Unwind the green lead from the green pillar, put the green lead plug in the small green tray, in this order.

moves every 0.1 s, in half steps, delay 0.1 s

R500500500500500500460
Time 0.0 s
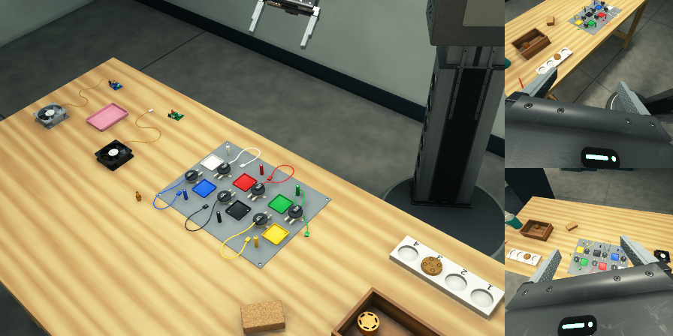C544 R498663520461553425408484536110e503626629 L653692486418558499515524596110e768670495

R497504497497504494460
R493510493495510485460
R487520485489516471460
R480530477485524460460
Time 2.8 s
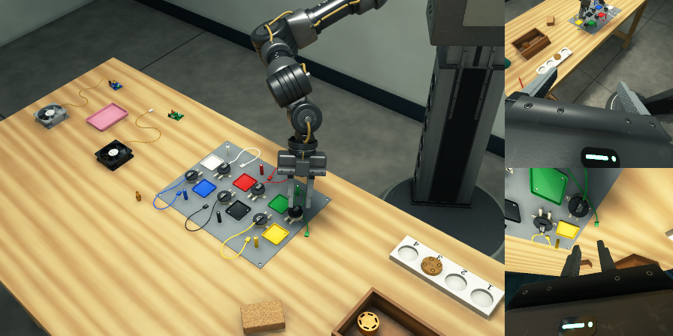C544 R507748470490589455599507493031e497690561 L653693486418558499515523596110e768670495

R521528486504524490500e518516471
R515518489503518494500e510504480
R507510495501510496500
hold
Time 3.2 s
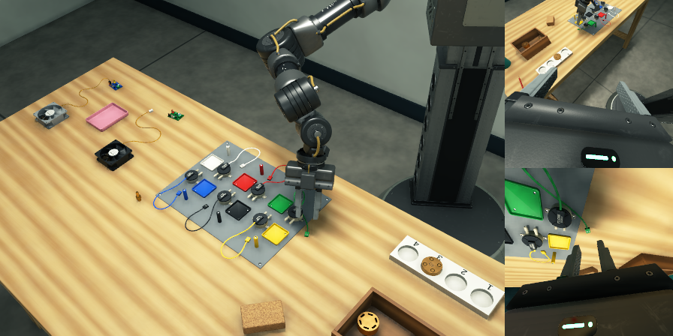C544 R511753467490591459597501477031e501693554 L653693486418558499515523596110e768670495

hold
R501502499500500500490
R498514493
R497530486500498500500
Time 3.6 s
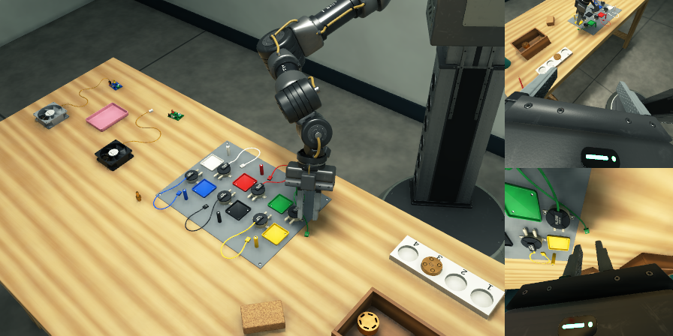C544 R511754467490591459597500476021e501693553 L653692486418558499515523596110e768670495

R494540483
R494544483500496500500
R497538489
R500532494
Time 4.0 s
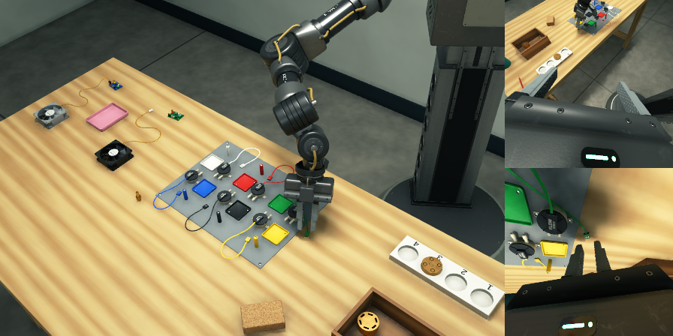C544 R510761464491591459598500478021e503695552 L653692486418558499515523596110e768670495

R499524499
R500522500
R500512500
hold
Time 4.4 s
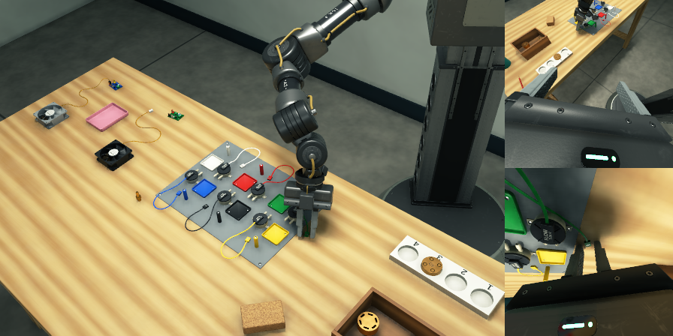C544 R510766463491591459598500478021e504698552 L653692486418558499515523596110e768670495

hold
R500502500500500500479
hold
hold
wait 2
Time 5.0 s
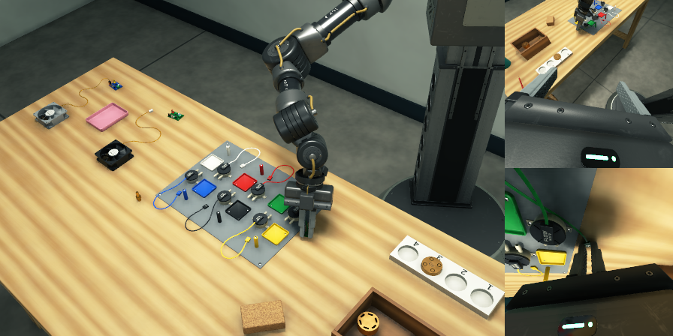C544 R510766463491591459598500478009e504698552 L653692486418558499515523596110e768670495

hold
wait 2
R505494507500494500500
R508486515500486503500
R510484525500476503500
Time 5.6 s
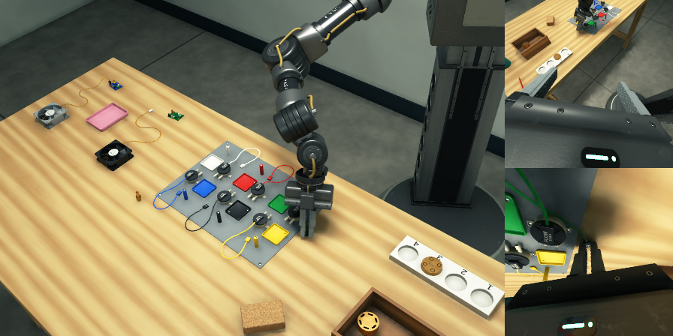C544 R511765464492591459598500480009e504698552 L653693486418558499515523596110e768670495

R513488531500468506500
R516496533500464506500
R516498533500462506500
R511500529500460506500
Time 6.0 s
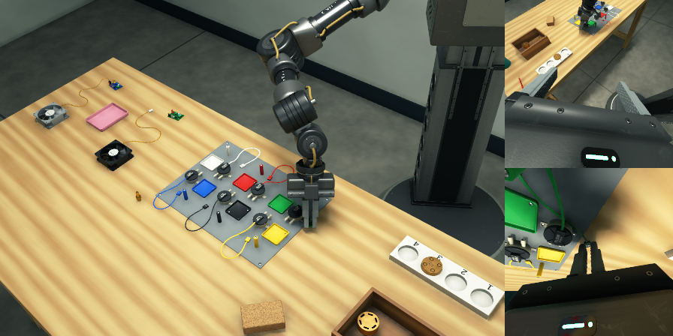C544 R513763470497591458600504501009e501696558 L653692486418558499515523596110e768670495

R508500527500460508500
R507500525499460510500
R508500527499460510500
R508500527499460507500
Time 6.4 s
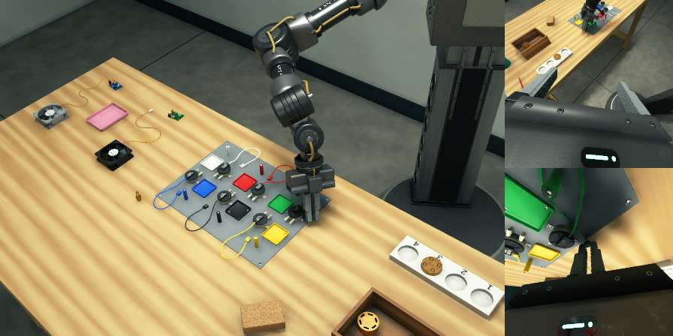C544 R515763475503590457596510528009e498694563 L653692486418558499515523596110e768670495

R508500527499460507500
R506500527499460507500
R504500525498460509500
R505498524498460509500
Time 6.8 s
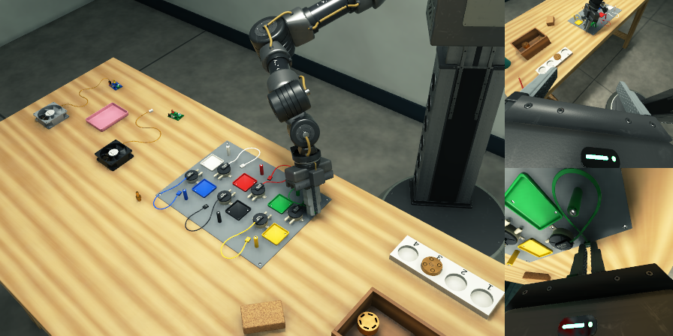C544 R516763481510590459582516555009e495691568 L653692486418558499515523596110e768670495

R504498522497460506500
R503500524497460506500
R501500525497460506500
R503500524496460507500
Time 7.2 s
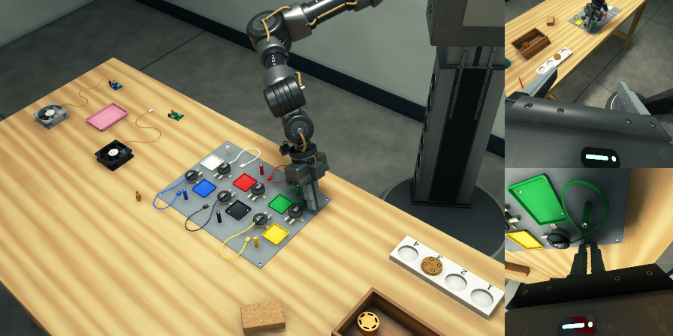C544 R517763485517590461564520574009e494689571 L653692486418558499515523596110e768670495

R501498523498460509500
R501498523499460507500
R500498524499460507500
R498498526499460507500
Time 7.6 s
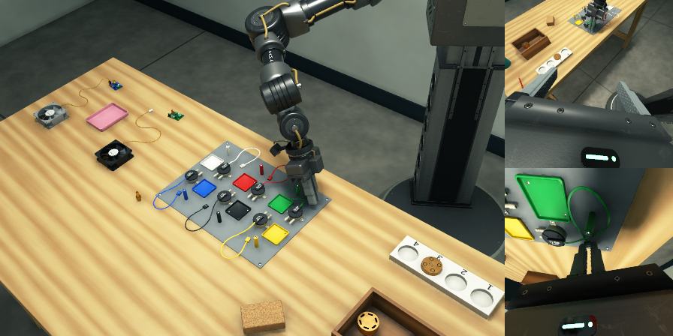C544 R517763489522591464544524587009e493687573 L653692486418558499515523596110e768670495

R497496524500462508500
R495486520502468507500
R494474513500476506500
R490460508502484504500
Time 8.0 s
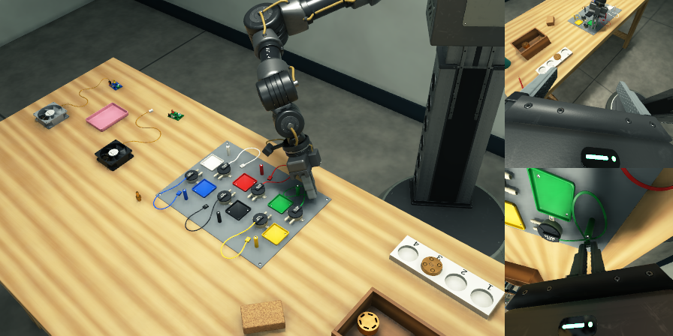C544 R516761494525592470519525595009e492685574 L653692486418558499515523596110e768670495

R489452503502486504500
R480460501502484507500
R469474501502480510500
R457488499501472514500
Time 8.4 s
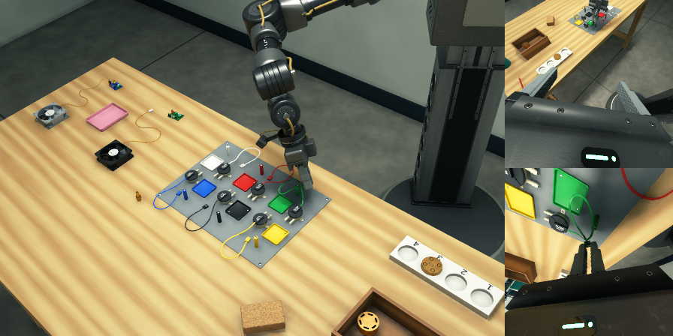C544 R513754494525593473509525596009e492682573 L653692486418558499515523596110e768670495

R448496498501468517500e502484477
R443504494504470520500e504482469
R441508487505474521500e507480460
R450514484507480520500e511490456
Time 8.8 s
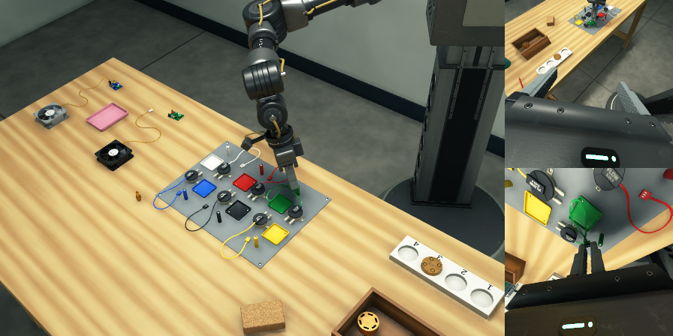C544 R502753493518596480485523596009e492678566 L653693486418558499515523596110e768670495

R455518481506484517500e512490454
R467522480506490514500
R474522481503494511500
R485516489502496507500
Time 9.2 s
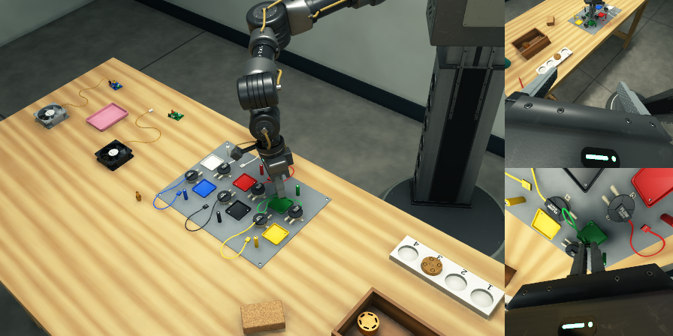C544 R495757489511598485475517595009e495677558 L653693486418558499515523596110e768670495

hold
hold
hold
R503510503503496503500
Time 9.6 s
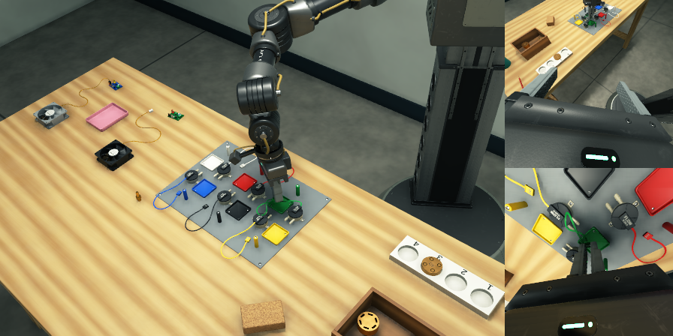C544 R494758489509598485474517595009e495678557 L653692486418558499515523596110e768670495

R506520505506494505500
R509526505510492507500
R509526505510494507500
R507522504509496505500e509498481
